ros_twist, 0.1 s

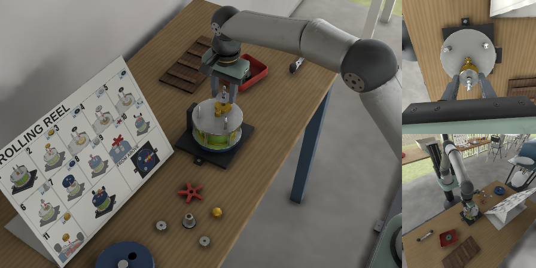R 629 -97 142, 0 0 -100, 100 -1 0, 40. Camera 195 784 1056, 34 -59 -74, -87 -50 1

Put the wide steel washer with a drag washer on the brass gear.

twist: {linear: {x: -0.003, y: 0.000, z: -0.048}, angular: {x: 0.00, y: 0.00, z: 0.00}}
gripper: {position: 0.030}
